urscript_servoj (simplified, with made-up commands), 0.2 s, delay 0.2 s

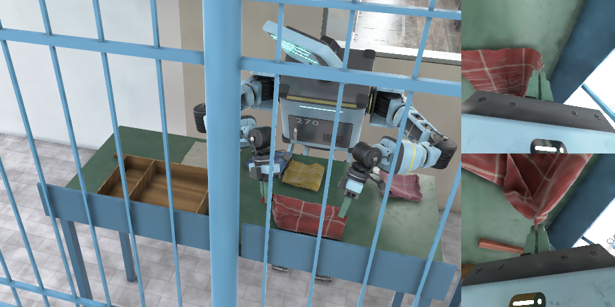R joints 119 31 -77 93 72 -79 -80, 637 -110 110, 43 21 -88, 54 72 44, 2. L joints 118 36 -76 94 73 -78 145, 636 139 107, 43 -22 -88, 90 0 44, 2. Torso joints 341. Base. Camera 1865 113 1170, -79 -22 -58, -27 96 0
right: servoj([2.0827, 0.5494, -1.3355, 1.6155, 1.2631, -1.3718, -1.3951])
right: rq_move(250)
left: servoj([2.0652, 0.6233, -1.3198, 1.6443, 1.2825, -1.3574, 2.5273])
left: rq_move(250)
set_torso([0.341])
set_base([0.000, 0.000, 0.0000])

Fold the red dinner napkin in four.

right: servoj([2.0572, 0.5064, -1.3670, 1.4937, 1.2454, -1.3062, -1.3634])
right: rq_move(255)
left: servoj([2.0454, 0.5781, -1.3611, 1.5222, 1.2678, -1.2817, 2.4632])
left: rq_move(255)
set_torso([0.340])
set_base([0.000, 0.000, 0.0001])
